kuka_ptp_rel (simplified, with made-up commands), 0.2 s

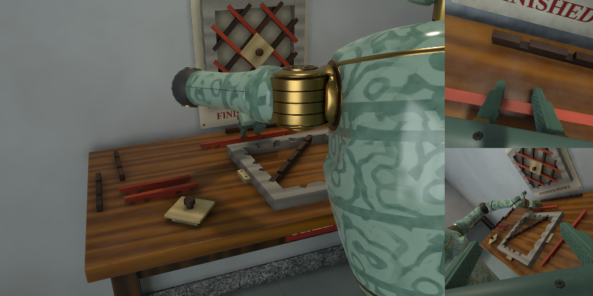R joints 20 51 49 118 -81 110 -42, 382 -349 328, 34 93 -15, 84 -37 -39, 110. L joints 101 47 -104 97 -161 74 65, 680 298 28, 64 20 -74, 29 -96 0, 37. Torso joints 181. Base. Camera -542 371 484, 92 2 -38, 0 -100 -5

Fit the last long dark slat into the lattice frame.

R: PTP_REL {A1 -0.28, A2 -0.20, A3 -0.12, A4 -0.03, A5 -0.18, A6 0.04, A7 -0.32}
L: PTP_REL {A1 -0.14, A2 0.38, A3 -0.37, A4 1.62, A5 -1.16, A6 0.81, A7 1.05}
SET_torso({t1 1.8})
